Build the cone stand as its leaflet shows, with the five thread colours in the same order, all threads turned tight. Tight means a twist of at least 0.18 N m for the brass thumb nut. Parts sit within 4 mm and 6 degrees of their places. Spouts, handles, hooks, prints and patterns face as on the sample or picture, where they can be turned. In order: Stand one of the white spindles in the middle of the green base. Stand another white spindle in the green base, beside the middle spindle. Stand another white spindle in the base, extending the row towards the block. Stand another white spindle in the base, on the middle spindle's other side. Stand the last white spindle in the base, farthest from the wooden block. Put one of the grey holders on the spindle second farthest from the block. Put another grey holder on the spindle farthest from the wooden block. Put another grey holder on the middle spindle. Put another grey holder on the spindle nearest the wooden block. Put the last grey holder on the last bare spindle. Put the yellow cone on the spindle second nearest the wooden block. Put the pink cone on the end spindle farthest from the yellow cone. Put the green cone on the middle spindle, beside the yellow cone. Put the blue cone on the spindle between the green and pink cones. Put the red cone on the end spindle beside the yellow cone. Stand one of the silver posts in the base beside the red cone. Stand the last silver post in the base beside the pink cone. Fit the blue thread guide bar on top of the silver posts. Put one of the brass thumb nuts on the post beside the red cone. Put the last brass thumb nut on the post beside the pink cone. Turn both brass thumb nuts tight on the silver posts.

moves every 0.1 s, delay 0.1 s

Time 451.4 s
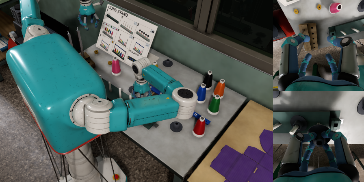C546 R509742468500600500506500400021t500485622i518500622m500520622r483500622e546681407 L437696563500600500598500478058t500535623i535500623m500464623r464500623e365650566

R499504500
R500504500
R500503500
R499503500
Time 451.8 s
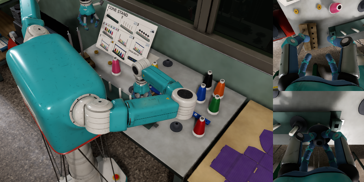C546 R509744469500600500506500400021t500485622i518500622m500520622r483500622e545682407 L437696563500600500598500478058t500535623i535500623m500464623r464500623e365650566

R499503500
R500503499
R500503499
R499503500
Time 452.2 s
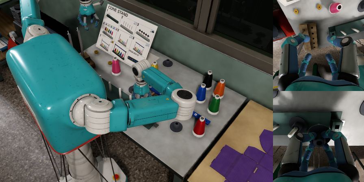C546 R509746469500600500506500400021t500485622i518500622m500520622r483500622e545683407 L437696563500600500598500478058t500535623i535500623m500464623r464500623e365650566

R499501500
hold
hold
R499511499
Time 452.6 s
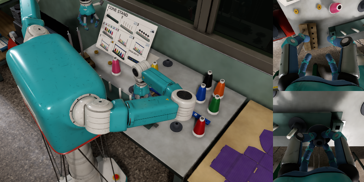C546 R509747469500600500506500400021t500485622i518500622m500520622r483500622e545683407 L437696563500600500598500478058t500535623i535500623m500464623r464500623e365650566

R499524499
R499529499
R499527500
R499520499
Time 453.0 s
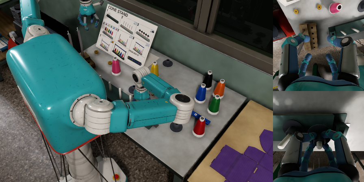C546 R509759469500600500506500400021t500485622i518500622m500520622r483500622e543690407 L437696563500600500598500478058t500535623i535500623m500464623r464500623e365650566

R499513499
R499509499
R499507500
R499504500
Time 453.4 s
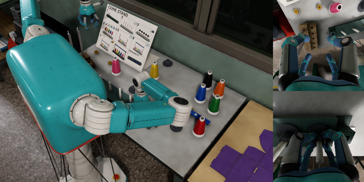C546 R509764469500600500506500400021t500485622i518500622m500520622r483500622e542693407 L437696563500600500598500478058t500535623i535500623m500464623r464500623e365650566

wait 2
Rt500521487i468501478m501469479r532501478
R500502499t500508497i487500495m500488495r512500495
Rt500499500i501500500m500501500r499500500
Rt500498500i502500500m500502500r498500500
R499501499t500497500i503500500m500503500r498500500
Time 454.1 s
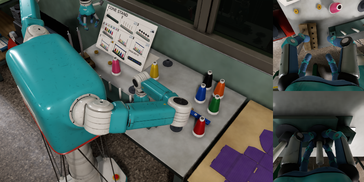C546 R509764469500600500506500400026t500483623i520500623m500522622r481500623e542693407 L437696563500600500598500478058t500535623i535500623m500464623r464500623e365650566

R499497499t500496500i503500500m500503500r497500500
R500482499t500486500i512500500m500513500r486500500
R500466500t500487500i512500500m500511501r487500500
R500456500i509500500m500506501
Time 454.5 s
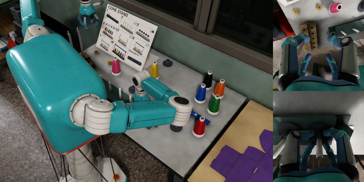C546 R509757469500600500506500400046t500471623i529500623m500531623r472500623e544689407 L437696563500600500598500478058t500535623i535500623m500464623r464500623e365650566

R503453498m500502500
R514459492
R526470486
R538485481
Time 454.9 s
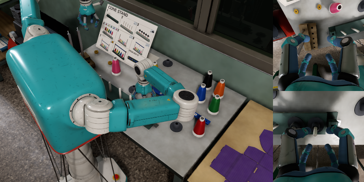C546 R515740466500600500506500400052t500468623i533500623m500533623r467500623e548679402 L437696563500600500598500478058t500535623i535500623m500464623r464500623e365650566

R546497478
R548509477
R547516478
R546521480
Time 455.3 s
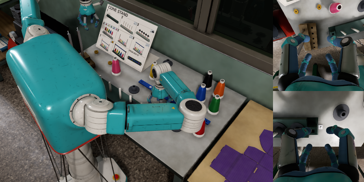C546 R536743456500600500506500400052t500468623i533500623m500533623r467500623e550678387 L437696563500600500598500478058t500535623i535500623m500464623r464500623e365650566

R544522481
R538520484
R530516487
R516509493
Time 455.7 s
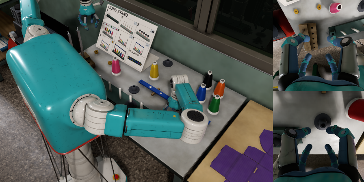C546 R553752449500600500506500400052t500468623i533500623m500533623r467500623e550681380 L437696563500600500598500478058t500535623i535500623m500464623r464500623e365650566

hold
hold
R499498500
hold
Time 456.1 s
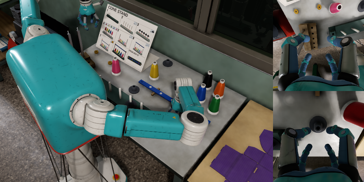C546 R554753449500600500506500400052t500468623i533500623m500533623r467500623e550681379 L437696563500600500598500478058t500535623i535500623m500464623r464500623e365650566

hold
R500514501t500504500i495500500m500496500r505500500
R500530501
R499534501i495500500m500496500r505500500
R500528500t500504500i495500500m500496500r505500500
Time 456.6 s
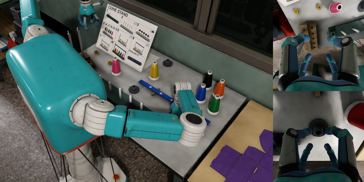C546 R554763449500600500506500400045t500471623i529500623m500529623r471500623e549687381 L437696563500600500598500478058t500535623i535500623m500464623r464500623e365650566

R499521499i495500500m500496500r505500500
R499514500t500504500i495500500m500496500r505500500
R499507500t500504500i495500500m500496500r505500500
R500502500i495500500m500496500r505500500
